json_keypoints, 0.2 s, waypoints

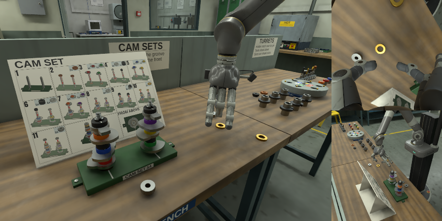R 515 -48 73, -1 2 -100, -53 85 2, 48, tips 0 -37 158, 30 124 157, 0 35 160, -30 124 157. Camera 206 516 362, 65 -63 -43, -68 -73 3
{"arm": {"points": [515.8, -49.7, 193.2, 532.8, -76.5, 72.5, 496.5, -18.6, 73.9], "thumb": [0.0, -37.0, 157.9], "index": [30.3, 124.5, 156.8], "middle": [0.0, 34.7, 159.7], "ring": [-30.3, 124.2, 157.0]}}

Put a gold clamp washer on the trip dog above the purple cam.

{"arm": {"points": [511.5, -74.0, 168.5, 528.0, -101.4, 47.8, 492.9, -42.5, 49.1], "thumb": [0.0, -37.3, 157.9], "index": [30.3, 124.5, 157.5], "middle": [0.0, 35.0, 159.9], "ring": [-30.3, 123.9, 157.7]}}
